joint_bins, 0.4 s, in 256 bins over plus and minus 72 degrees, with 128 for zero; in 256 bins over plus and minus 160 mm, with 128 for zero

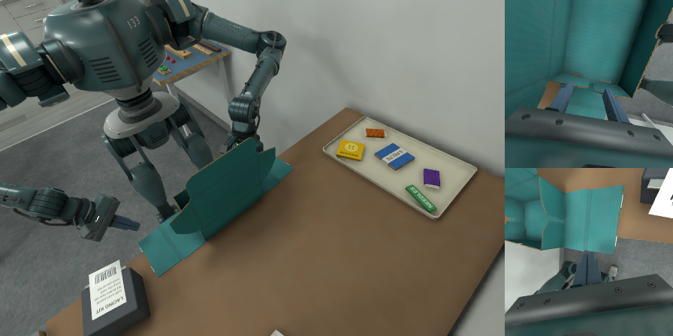R joints 81 75 -115 117 90 -31 19, 380 -237 851, 23 51 -83, 32 -85 -43, 0. L joints 67 37 -83 98 73 -80 -28, 453 122 863, 2 -11 -99, -100 -2 -1, 55. Torso joints 421. Base. Camera 914 -161 1459, -56 37 -74, 64 76 -11

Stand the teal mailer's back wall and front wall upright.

118 133 133 111 165 133 110 0 128 128 128 128 128 128 128 129 128 128 128 128
